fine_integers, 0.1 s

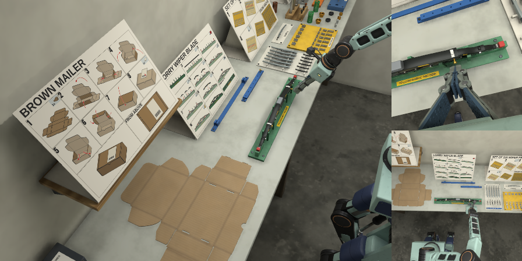R 451 -332 921, 50 -1 -87, -2 -100 0, 0. Base. Camera 257 858 1926, 35 -58 -73, -89 -45 -7
45109,-33197,92109,30305,-263,8054,0,0,0,0

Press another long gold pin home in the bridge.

45610,-33289,92109,30311,-275,8051,11,19,1,1
